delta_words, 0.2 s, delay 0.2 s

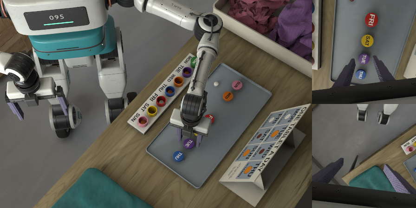R -387 1279 677, 0 100 0, 99 0 11, 128. L 74 1517 686, 0 100 0, 94 0 -34, 56. Base. Camera 1562, -3 88 48, 100 3 0

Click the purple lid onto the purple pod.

R right 0 L down 12 tipaway 0 B500500500
